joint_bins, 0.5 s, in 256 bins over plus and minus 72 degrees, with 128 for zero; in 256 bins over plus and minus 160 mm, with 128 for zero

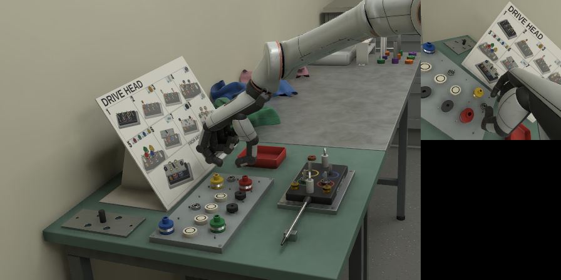R joints 43 21 93 19 43 -61, 602 -386 50, -1 -1 -100, 98 -22 0, 15, tips 24 41 155, 25 93 157, 9 61 106, -14 57 94, -30 55 85. Torso joints 357. Base. Camera 444 875 599, 15 -93 -35, -99 -12 -9

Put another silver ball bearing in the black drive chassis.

128 129 130 131 125 126 29 128 128 128 128 128 128 128 128 128 128 128 128 128 128 128 128 128 128 128
